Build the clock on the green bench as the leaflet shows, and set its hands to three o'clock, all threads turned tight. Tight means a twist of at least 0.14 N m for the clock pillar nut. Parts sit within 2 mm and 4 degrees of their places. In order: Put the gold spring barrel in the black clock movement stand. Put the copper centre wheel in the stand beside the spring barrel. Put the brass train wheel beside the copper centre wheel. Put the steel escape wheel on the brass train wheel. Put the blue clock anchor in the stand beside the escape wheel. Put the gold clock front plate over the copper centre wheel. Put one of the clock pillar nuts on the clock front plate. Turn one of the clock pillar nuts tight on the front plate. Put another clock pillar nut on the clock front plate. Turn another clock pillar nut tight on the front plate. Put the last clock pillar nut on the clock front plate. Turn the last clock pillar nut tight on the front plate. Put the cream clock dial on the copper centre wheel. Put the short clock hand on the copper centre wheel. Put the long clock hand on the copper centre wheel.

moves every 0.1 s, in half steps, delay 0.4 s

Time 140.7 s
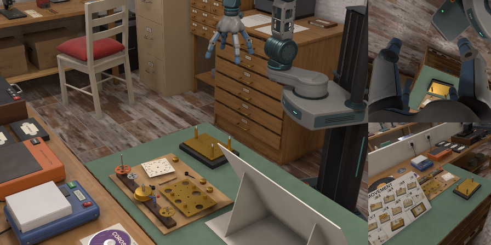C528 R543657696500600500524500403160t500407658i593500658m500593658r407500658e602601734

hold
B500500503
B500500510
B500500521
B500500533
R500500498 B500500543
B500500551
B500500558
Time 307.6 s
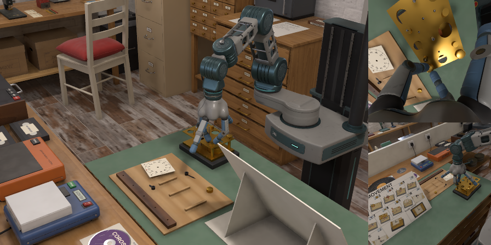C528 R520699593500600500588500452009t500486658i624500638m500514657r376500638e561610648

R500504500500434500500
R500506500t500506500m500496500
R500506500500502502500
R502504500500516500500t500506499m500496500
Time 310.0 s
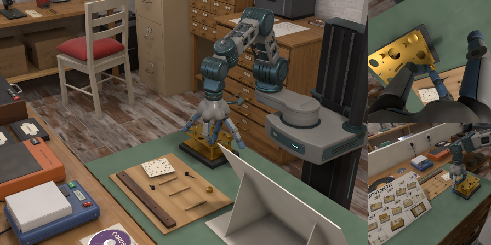C528 R521699593500600500439500421002t500491658i611500648m500512658r388500648e561611648

R498504502500608500500
R498504502498600500500
R498504500498566500500
R498506500500528502500
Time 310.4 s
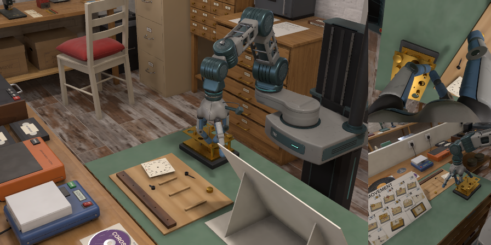C528 R521699593501600501401501485002t500491658i611500648m500511657r388500648e561612648

hold
hold
R496506500t500506497i501500500m500492496
Rt500514492m500480488
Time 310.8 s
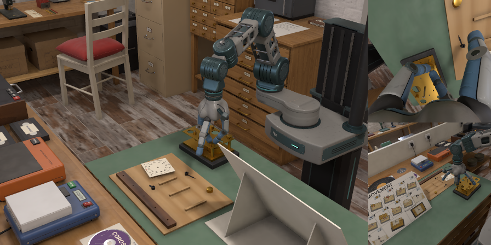C528 R521699593501600500412501548002t500490658i611500648m500512658r388500648e561612648

Rt500522485i497500502m500468476r503500502
R496506500500504500500t500527480i494500504m500462469r507500504
R496506500500520500500i493500504r507500504
R496506500500538500500i493500504r507500504
R496506500500548500500t500527481i493500504r506500503
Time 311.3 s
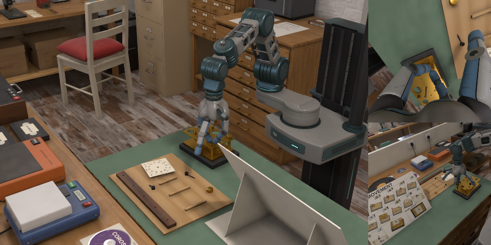C528 R521699593500600500413500550002t500490658i612500648m500512658r388500648e562612648

R496506500500550500500i493500504r506500503e502508500
R496506500500552500500
R496506500500552500500r504500502
R496506500500550500500
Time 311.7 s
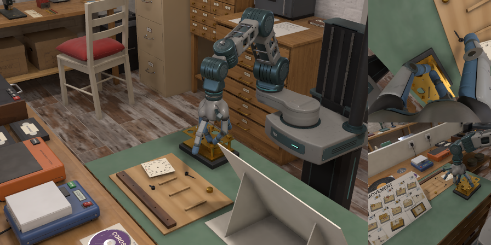C528 R521699593500600500423500564002t500490657i604500652m500511657r396500652e561612648

R500506500500546500500
R502504498500530502500t500519486i499500500m500466472r501500501
Rt500518487m500467473
R502502498498504500500t500497501i525500483m500496498r474500483
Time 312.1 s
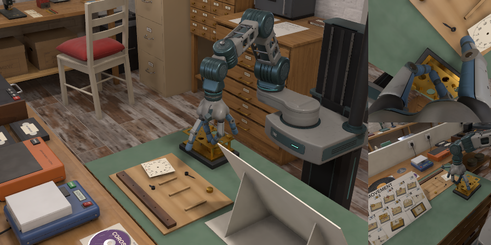C528 R520700593501600500450500587000t500497654i599500656m500509656r401500655e562613648

Rt500507496i521500487m500482489r479500487
Rt500516488i510500494m500469476r490500494
R502504498t500520485i493500504m500464471r506500504
R502500498t500517488i493500505m500468475r506500504
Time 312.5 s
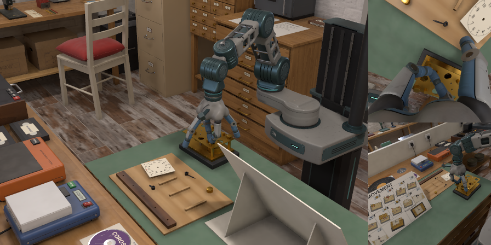C528 R520700593499600500466500594000t500497654i599500655m500509656r401500655e562613648

R502494498t500506496i502500499m500481488r498500498
R502492498500478500500t500494502i510500492m500498498r489500492
R502494498500442500500t500489504i513500490m500505501r489500491
R500500498500416500500i508500493r491500493
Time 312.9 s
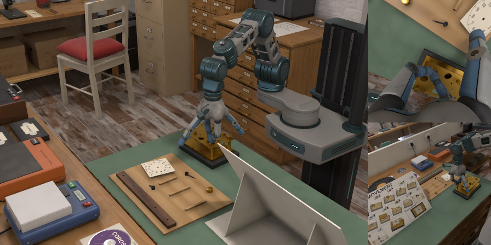C528 R520700593500600500466500594000t500497653i612500648m500509656r388500648e562612648

R500500500500406500500t500495502i505500495e500504498
R500502500502426500500i502500498m500502501
R502506500500462500500
R498508498500492500500t500505500m500496500
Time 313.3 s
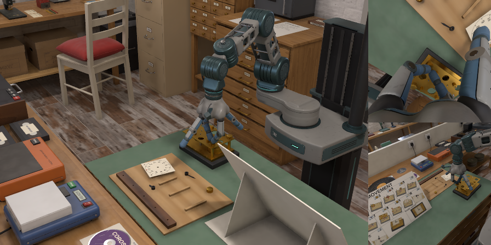C528 R520699593500600500442500582003t500489656i621500641m500511656r379500641e562612648

R498506502500506500500
R500504502500508500500t500505500m500495500
Rt500505500m500495500
R500506502500512500500t500505498m500494497
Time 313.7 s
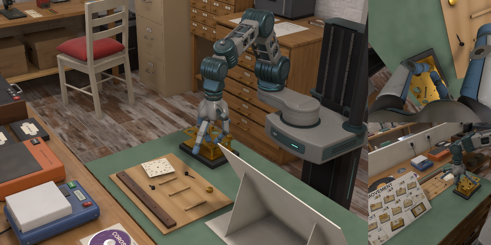C528 R520700593500600500413500550009t500486657i624500638m500514657r376500638e562612648

R500508500500528500500t500515491i495500505m500479486r503500502
R498508500502540500500t500523483i493500506m500466473r506500505
R498506502502544498500t500526480m500462468r507500506
R498506502500536500500i493500505r507500505
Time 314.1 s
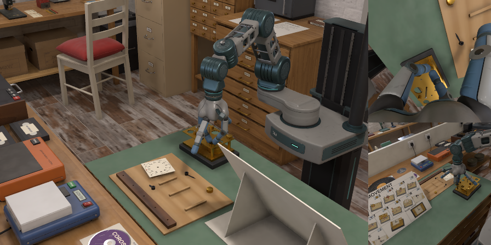C528 R520699593500600499415500553001t500490659i624500638m500511658r376500638e562612648

R500506502500520500500i493500505r507500505
Ri493500505m500463469r507500505
Ri493500505r507500505
Ri493500505r507500505
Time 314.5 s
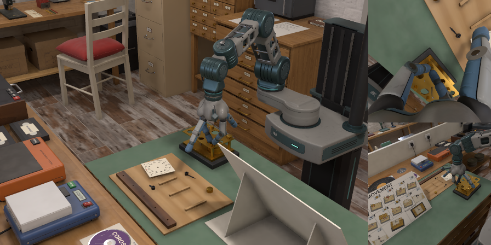C528 R520700593500600500432500573002t500490658i617500644m500510657r382500643e562612648

Ri494500504m500463470r506500504
R500500500t500520487i501500499m500471479r499500499
R500496500t500506495i511500492m500489492r489500492
R500494502t500496500i517500487m500503500r486500490
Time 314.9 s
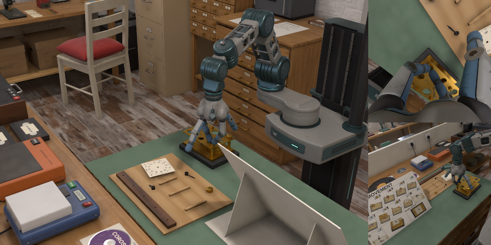C528 R520700593500600500435500576002t500489657i609500650m500510657r390500649e562612648

Rt500495500m500505500r487500490
Rt500495501i509500493m500506501r491500493
Rt500497501m500504501
hold
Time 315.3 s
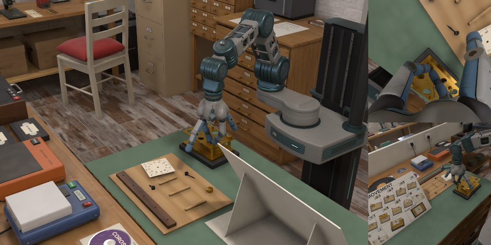C528 R520700593500600500436500576002t500489657i612500648m500510657r388500647e562612648

R500492498500494500500
R499476494500484500500t500501500
R497472488500466500500
R496482482500444500500
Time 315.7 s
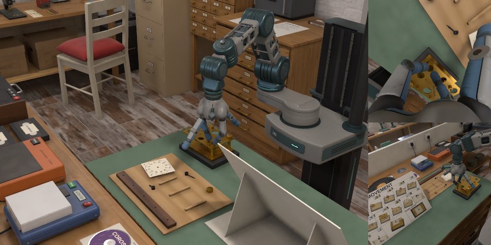C528 R520699593500600500436500577013t500484658i624500638m500515657r376500638e562612648

R496490476500428500500
R497492474500424500500e490510481
R497490472500424500500
R497490474500424500500
